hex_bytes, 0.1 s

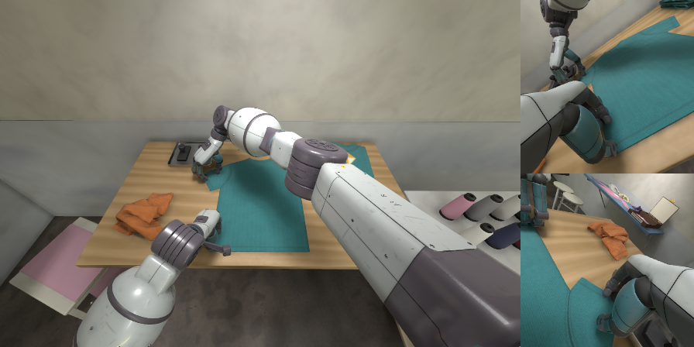R -213 649 585, 0 100 0, -86 0 -51, 36, tips 21 30 153, 30 86 155, 6 87 155. L -153 647 294, 0 100 0, 0 0 -100, 34, tips 21 -30 153, 30 -85 155, 6 -85 154. Base. Head 0 48. Camera 671, 0 74 67, 100 0 0

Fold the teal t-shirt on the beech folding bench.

7FF7FE80D800800800B2B80080080080080080080080080080080B80E800800800B6C800800800800800800800800800800800800800800
